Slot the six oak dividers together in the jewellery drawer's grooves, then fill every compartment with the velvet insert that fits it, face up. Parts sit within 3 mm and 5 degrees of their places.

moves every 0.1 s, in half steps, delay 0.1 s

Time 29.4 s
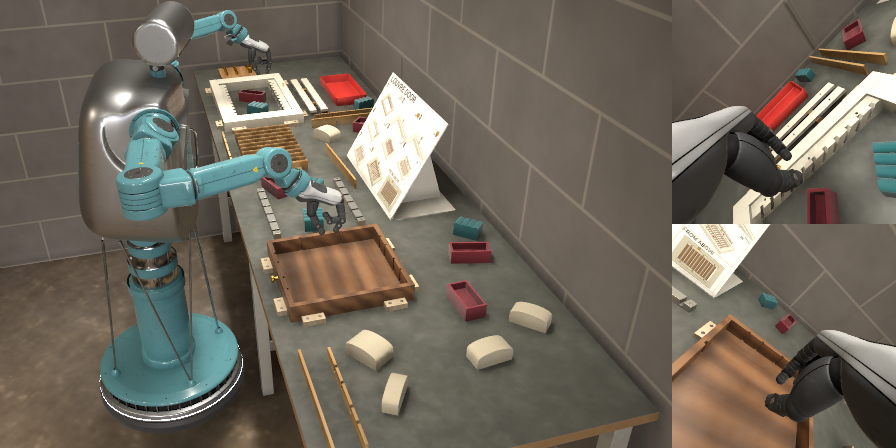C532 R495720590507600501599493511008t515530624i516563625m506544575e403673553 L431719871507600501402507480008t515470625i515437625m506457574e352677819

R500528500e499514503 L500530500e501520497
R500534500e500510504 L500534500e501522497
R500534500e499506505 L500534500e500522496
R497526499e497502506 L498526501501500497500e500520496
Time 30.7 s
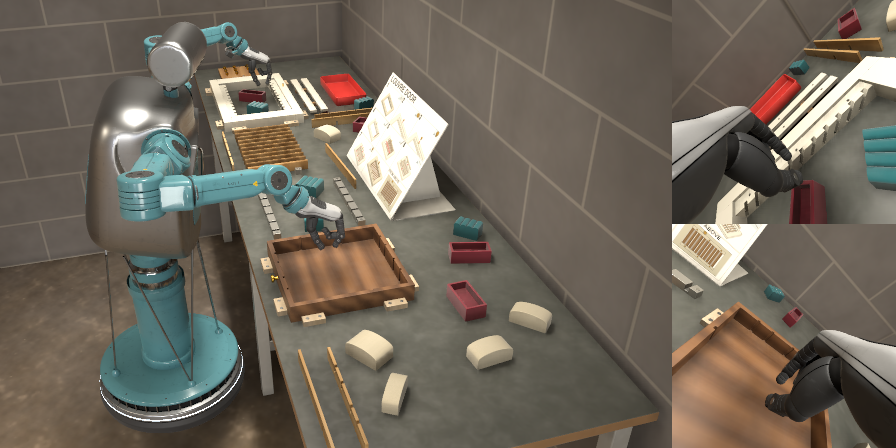C532 R494729589508600501599492511008t515530624i516563625m506544575e401675554 L431729870508600502402508480008t515470625i515437625m506457574e352683817

B494472504
B492464504
B491457505
B490451506
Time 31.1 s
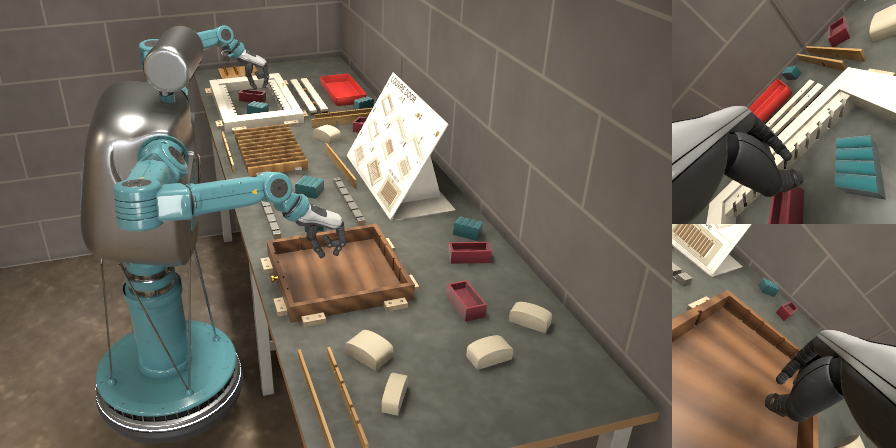C532 R495729579508600501599492512008t515530624i516563625m506544575e402675543 L428729859508600502403508479008t515470625i515437625m506457574e350683806

B489446507
B488441508
B487437508
B486434508
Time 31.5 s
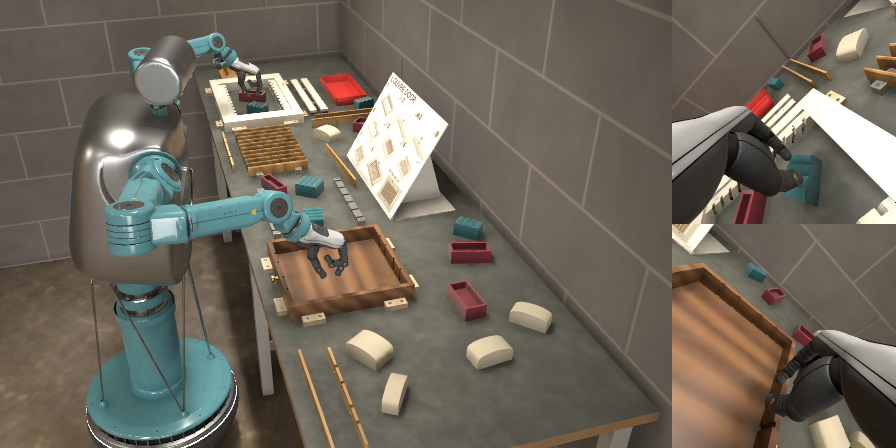C532 R496729558508600501599492515008t515530624i516563625m506544575e404675520 L424729836508600502403508477008t515470625i515437625m506457574e346683781

B486433508
B486432508
B486433508
B486434509
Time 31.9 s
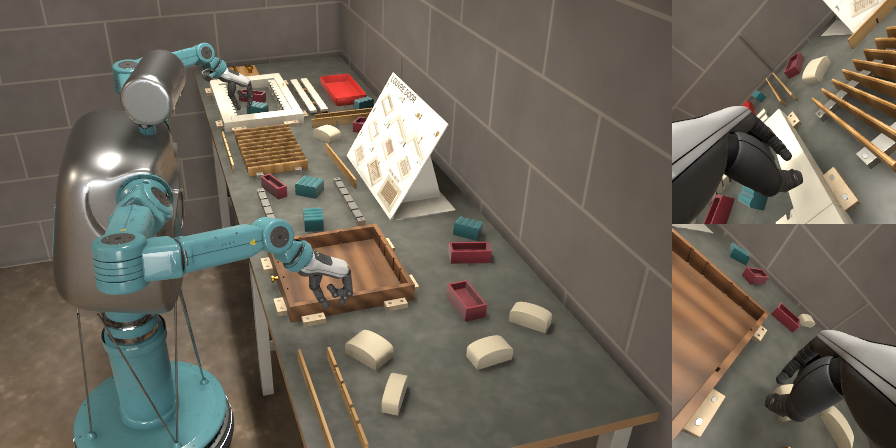C532 R498729531508600501598492517008t515530624i516563625m506544575e407675491 L419729808508600502404508474008t515470625i515437625m506457574e343683751

B487437508
B488440507
B489445507
B490450507
